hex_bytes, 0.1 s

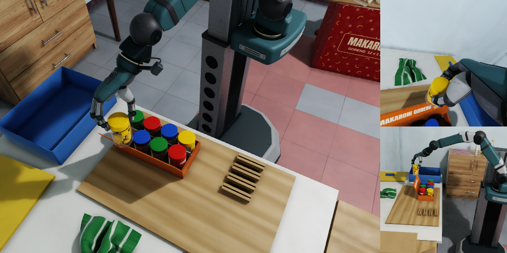R -181 600 483, 9 95 -31, -92 -4 -38, 47, tips 15 15 124, 22 76 125, 4 77 125. Base. Camera 1632, 0 79 61, 100 0 0

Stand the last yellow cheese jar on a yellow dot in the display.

6F47D980F7E3807843AA8800800800800800800800800800800800800
